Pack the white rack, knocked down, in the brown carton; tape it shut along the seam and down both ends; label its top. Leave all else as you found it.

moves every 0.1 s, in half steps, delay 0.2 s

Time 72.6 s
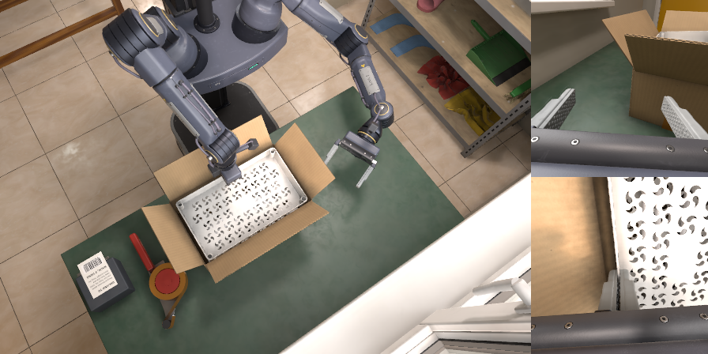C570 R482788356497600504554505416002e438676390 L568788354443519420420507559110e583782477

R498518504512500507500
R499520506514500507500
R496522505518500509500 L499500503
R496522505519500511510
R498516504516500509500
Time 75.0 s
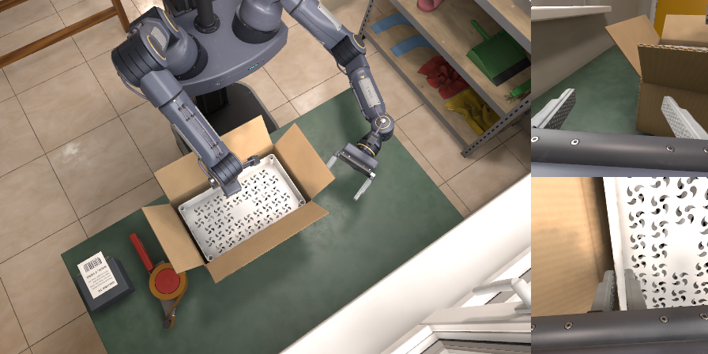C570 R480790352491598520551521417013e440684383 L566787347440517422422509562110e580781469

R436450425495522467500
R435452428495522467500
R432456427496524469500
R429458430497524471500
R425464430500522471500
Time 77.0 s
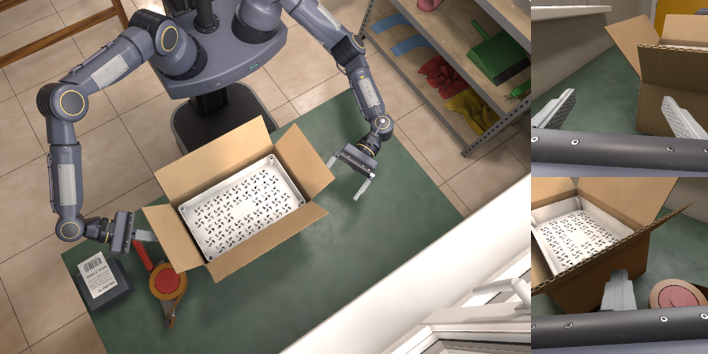C570 R439785307590544497496500400000e386718377 L565787347440517422422509562110e580781469

hold
hold
R502498503
hold
R502498503
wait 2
R514482514 L478476488
R528468524498502501500 L458456477
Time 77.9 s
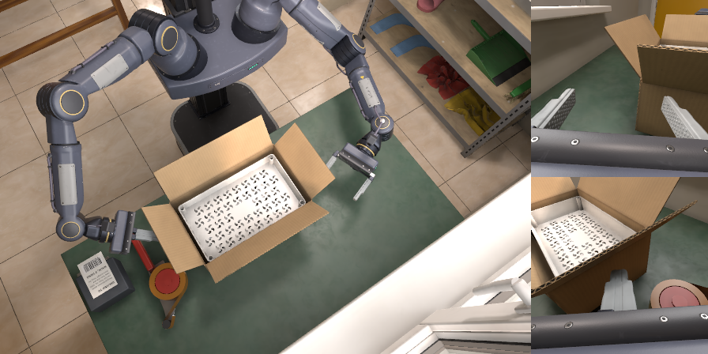C570 R439785307590544497496500400000e386718377 L565787347440517422422509562110e580781469

R535460527499502506500 L456454477
R534464525499500510500 L469466482
R539468527502500513500 L470472484
R543474529502500513500 L466476482
R543486532499500513500 L466486482
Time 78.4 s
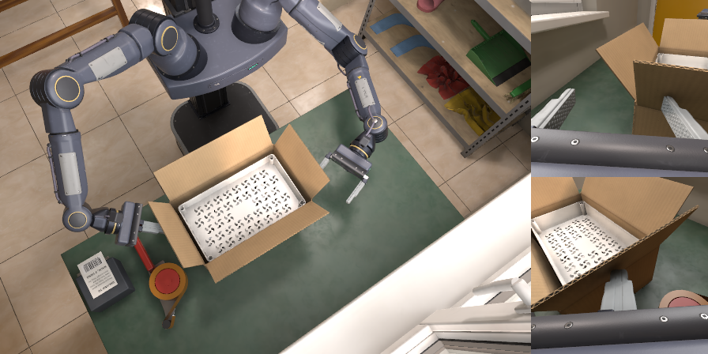C570 R444779312588546496495500400000e387708380 L558780342440518422422509562110e581778465

R546496532499500513500 L463492481
R546504532502498513500 L462500479
R546512532502498513500 L462506479
R543520529 L465514480
R539528527499500503500 L467520483
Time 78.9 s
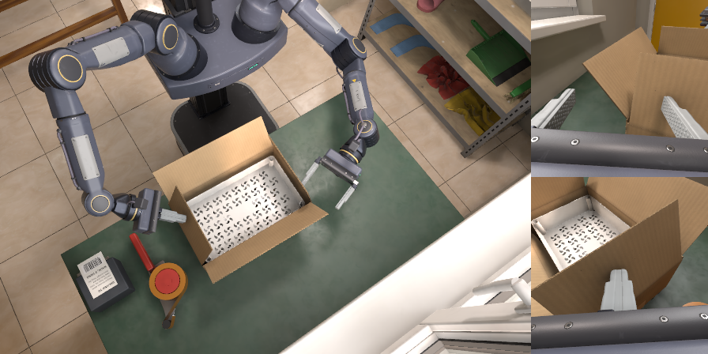C570 R455776319582557495495500400000e393696384 L550777337440518422422509562110e579776460

R536534524 L466526484
R528538520 L472530487e487504484
R522538514 L477532491
R515536512 L483530492
R510530508 L488526496
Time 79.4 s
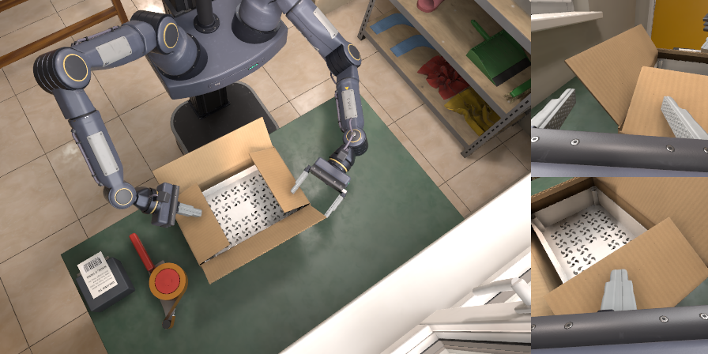C570 R465783325579562496495499400000e395696382 L542782332440517422422509562110e575778456

R503526505 L492520498499500498500
R502516503 L496508501492502488500
L497496502484504477500e506490498
L497488502480506470500
R498498501 L497486502479506468488
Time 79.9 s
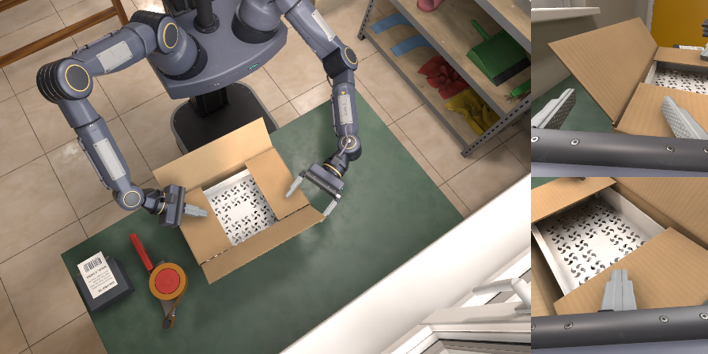C570 R468790327579561496495500400000e395700380 L539787330439517422422509562110e572780454

L496486505479506468500e510488501
L493488507479506468500
L489488509479506468500
L488488511478508467500
L484492513478510467500
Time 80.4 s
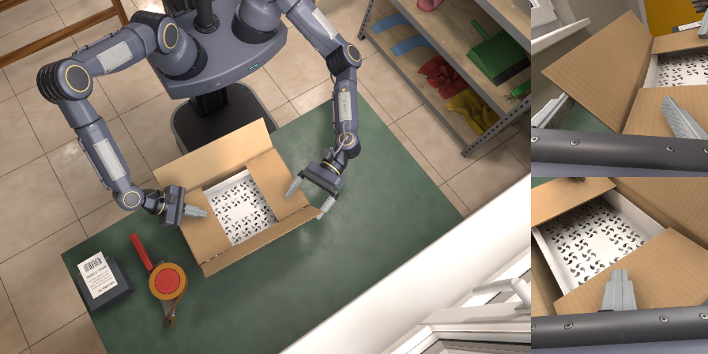C570 R467791326579561496495500400000e395700380 L537783331440519422433541561110e575776455

L483496514478512467500
L481500515479512466500
L482504517479512466462
L487506513482510469500
L488506511485508474500
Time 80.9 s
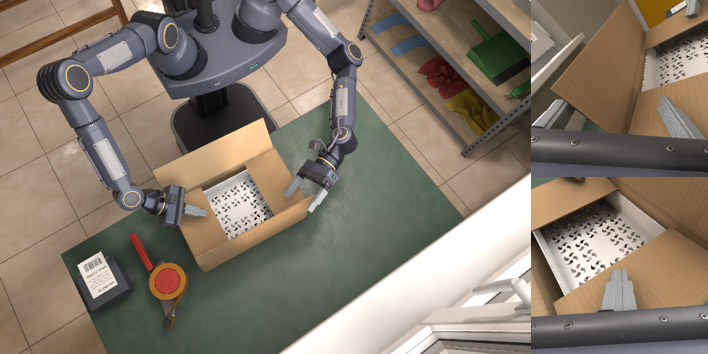C570 R468791327579561496495500400000e395700380 L534781332441519422448565555101e576777456

L488502508486506476497e506492501
L487502509486506478490e510484501
L488502508486506478500
L488506508486506478497
L488506508487506477490
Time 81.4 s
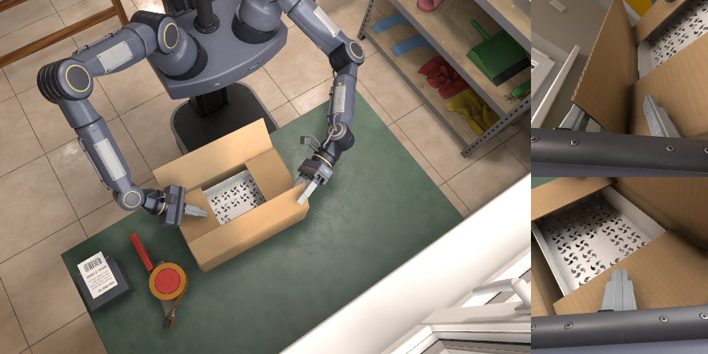C570 R468791326579561496495500400000e395700380 L531781335441521422469583546061e577776458

L488506508487506477490
L488508508487506480500
L489510509487506480500
L489510509487506480500
L489512509487506480490
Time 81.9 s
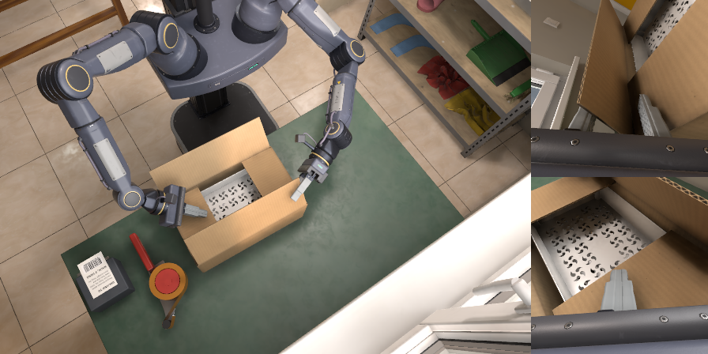C570 R468791326579561496495500400000e395700380 L529782336441522422487592536048e578776459

L489514509486508476490
L492516510482508473489
L494516509484506477500
L497514507491504487500
L499510503497502495500
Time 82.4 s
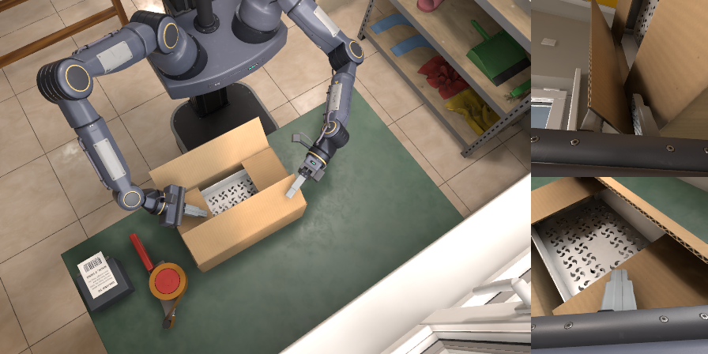C570 R467791326579561496495500400000e395700380 L527784338441524423508597523028e577779460

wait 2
L499508503502500499500
hold
R498494504501500502500
R483464514501500504500
R470430527501502509500e494436545
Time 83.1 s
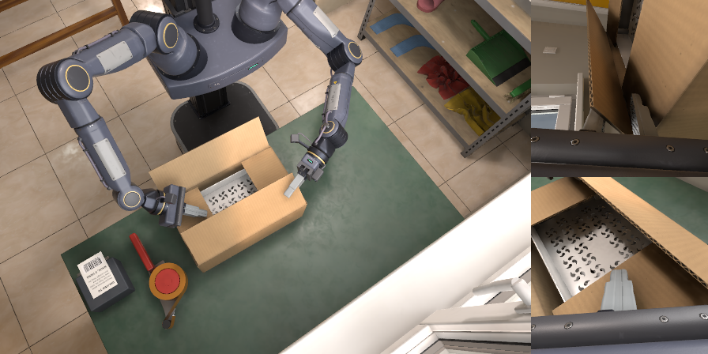C570 R468791326579561496495500400000e395700379 L527785339441523423515597518027e577780460

R463420546502506513500e498412566
R466422561502506518500e512402579
R470428570503506522500e522404587
R470434573502506521500
R472446581501506516500
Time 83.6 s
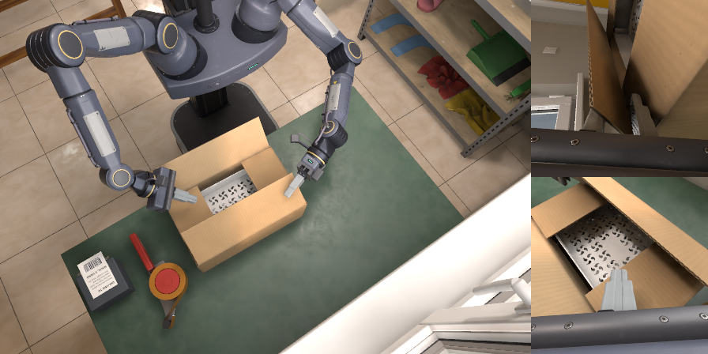C570 R461778333574567495492500400000e396683393 L527785339441523423515597518028e577780460

R472460591501504509500
R475482599500502500500
R480500603500500493500
R495516600501500490500
R514526589499502488500
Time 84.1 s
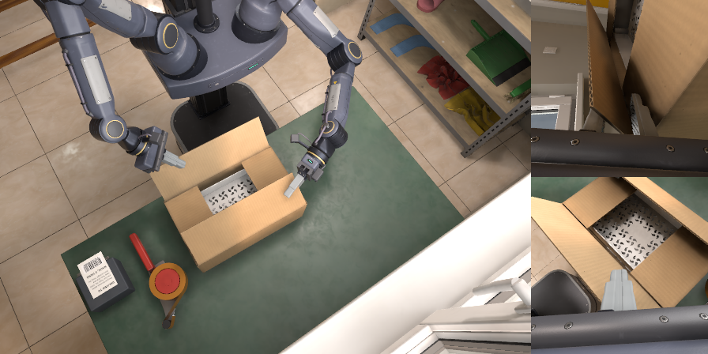C570 R453764357564576491487499401000e400665417 L527785339441523423515597518028e577780460

R542540566498504489500
R567552539499506491500
R580556519500508493500
R580550509499508496500
R562512488
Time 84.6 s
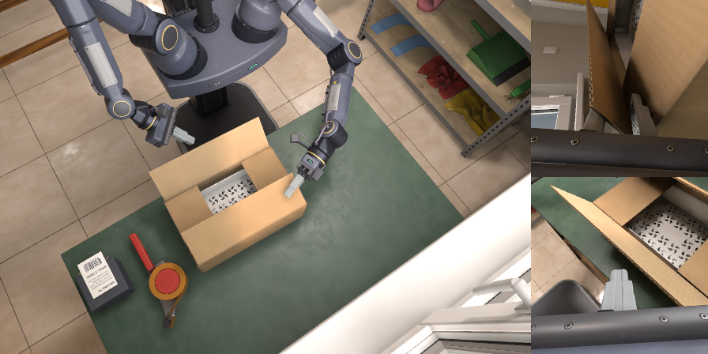C570 R460772376570570488484500401000e399664419 L527785339441523423515597518028e576780460

R542472465
R535452445499500503500
R537456437
R542472429499500503500
R542488429501500504500 L499506503
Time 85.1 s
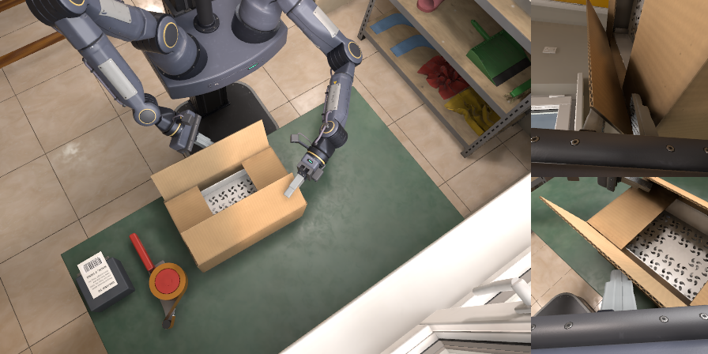C570 R475774371571569486480500402000e400668409 L527785339441524423515597518028e577780460

R540504427
R538518434499502503500
R535532441
R530542451
R525548462
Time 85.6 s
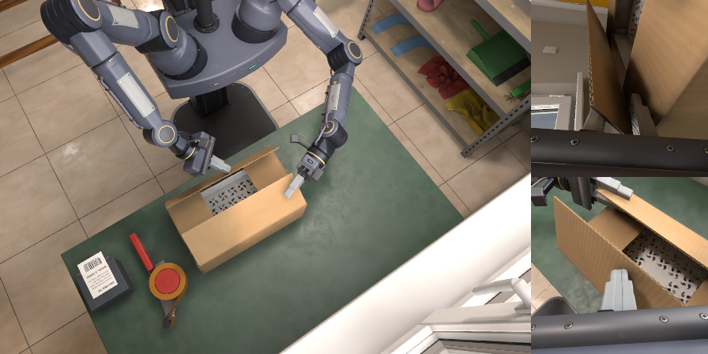C570 R485772353568572487481500402000e409672398 L527785339441524423515597518027e577780460

R521548469
R513544479
R508540487e494542466
R503532493e492534474
R501522497e495524482
